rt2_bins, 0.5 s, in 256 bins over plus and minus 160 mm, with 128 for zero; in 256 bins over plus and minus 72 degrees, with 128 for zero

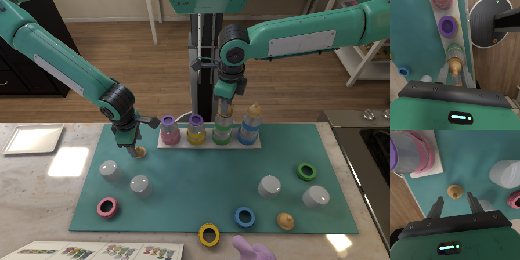R 516 -243 62, -1 0 -100, 100 -1 -1, 60. L 451 50 177, 0 1 -100, -92 38 1, 31. Base. Camera 905 -28 668, -60 -3 -80, -2 100 -2

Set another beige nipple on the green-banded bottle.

0 128 128 106 128 128 128 117 128 128 124 128 128 128 202 128 128 128
